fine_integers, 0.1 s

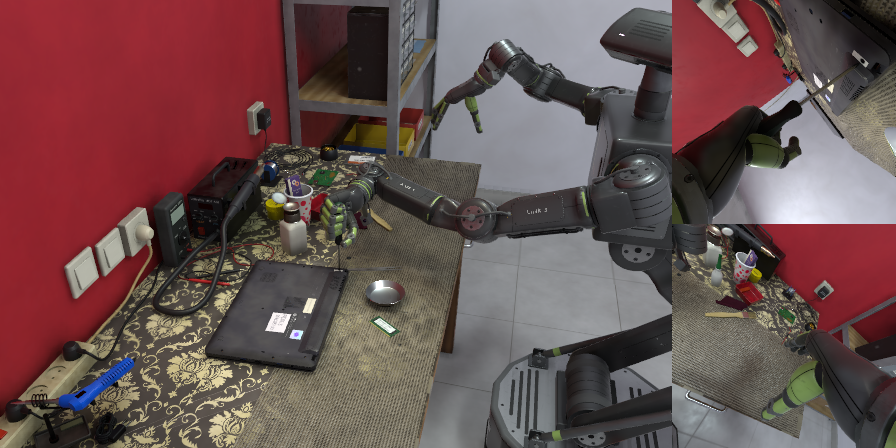R 440 -226 218, 0 0 -100, 100 0 0, 96, tips 15 -12 123, 21 106 124, 4 106 125, -13 107 122, -28 104 102. L 611 290 156, -45 89 -8, -89 -45 5, 0, tips 34 -48 115, 20 -41 64, 5 -41 64, -10 -37 60, -23 -37 55. Camera 285 1382 880, 26 -82 -52, -96 -29 -2
44021,-22642,21816,-22197,-22200,41,9600,1495,-1205,12306,2111,10565,12424,395,10633,12532,-1254,10669,12163,-2812,10437,10222,61053,29049,15636,-16080,10360,15282,0,3423,-4753,11502,2043,-4140,6423,549,-4056,6418,-1007,-3670,5976,-2272,-3742,5478

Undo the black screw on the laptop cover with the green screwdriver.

43988,-22648,21842,-22209,-22215,26,9600,1492,-1200,12307,2113,10562,12425,393,10631,12533,-1256,10666,12164,-2813,10435,10223,61476,29259,16663,-15501,10769,14801,0,3427,-5361,11583,2087,-4209,6248,485,-3994,6365,-1013,-3839,5789,-2142,-3765,5386
